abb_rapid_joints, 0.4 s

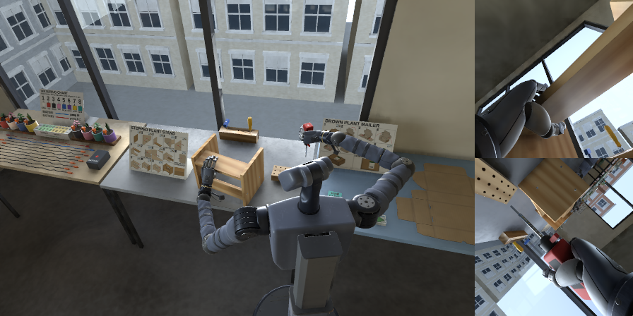R joints 87 53 -84 103 82 -19 -93, 669 -125 1163, 98 19 -10, -21 94 -29, 0, tips 24 34 125, 21 48 113, 5 33 94, -8 31 94, -26 43 104. L joints 15 32 -3 70 0 49 41, 641 365 1020, 93 -37 0, 0 0 -100, 52, tips 15 -13 124, 21 -80 125, 4 -81 125, -13 -81 121, -27 -83 109. Torso joints 717. Base. Camera -663 232 2225, 74 1 -67, -6 -100 -8
T_ROB_R: MoveAbsJ [86.5,53.0,-83.7,102.6,82.1,-18.6,-93.2], vmax, fine, tool0;
T_ROB_R: g_MoveTo 0.0;
T_ROB_R: Set_thumb [23.6,33.5,124.6];
T_ROB_R: Set_index [20.7,47.5,112.8];
T_ROB_R: Set_middle [5.4,32.8,94.3];
T_ROB_R: Set_ring [-7.7,31.4,93.7];
T_ROB_R: Set_little [-26.4,42.7,103.5];
T_ROB_L: MoveAbsJ [15.0,31.8,-2.8,70.2,-0.5,49.1,41.2], vmax, fine, tool0;
T_ROB_L: g_MoveTo 52.4;
T_ROB_L: Set_thumb [14.8,-13.1,124.2];
T_ROB_L: Set_index [21.0,-80.3,125.3];
T_ROB_L: Set_middle [3.8,-80.7,124.7];
T_ROB_L: Set_ring [-12.8,-80.6,121.3];
T_ROB_L: Set_little [-27.1,-82.7,109.3];
Set_torso [717.3];
Set_base [0.0,0.0,0.0];

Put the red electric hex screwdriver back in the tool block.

T_ROB_R: MoveAbsJ [86.7,53.0,-83.7,102.7,82.3,-18.9,-93.1], vmax, fine, tool0;
T_ROB_R: Set_thumb [20.2,53.7,119.3];
T_ROB_R: Set_index [19.4,32.9,104.2];
T_ROB_R: Set_middle [6.1,26.0,77.7];
T_ROB_R: Set_ring [-5.9,25.0,84.7];
T_ROB_R: Set_little [-16.8,35.7,98.3];
T_ROB_L: MoveAbsJ [6.3,34.5,1.7,77.5,1.8,49.1,41.8], vmax, fine, tool0;
T_ROB_L: g_MoveTo 52.2;
T_ROB_L: Set_thumb [15.4,-12.8,124.3];
T_ROB_L: Set_index [21.1,-80.2,125.3];
T_ROB_L: Set_middle [4.1,-81.4,124.9];
T_ROB_L: Set_ring [-12.9,-80.8,121.3];
